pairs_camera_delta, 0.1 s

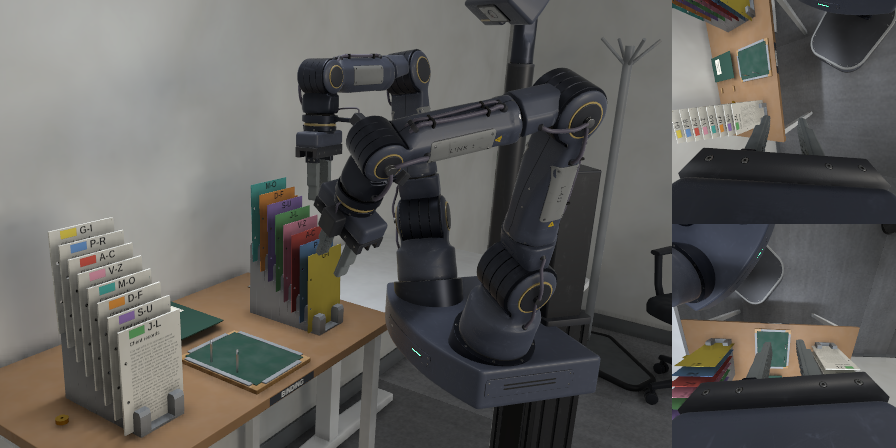R -33 -62 1304, -2 98 21, -44 18 -88, 34. L -5 54 1043, -27 70 66, 58 67 -47, 39. Base. Camera 746, 4 -96 -27

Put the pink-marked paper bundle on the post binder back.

R: position x=-21 y=+13 z=+13 rotation rx=-1.3 ry=+13.0 rz=+2.9 grip=-16 | L: position x=-30 y=+16 z=+31 rotation rx=+10.0 ry=-7.6 rz=+1.0 grip=-21 | base forward=+0 left=+0 turn_left=+0.0
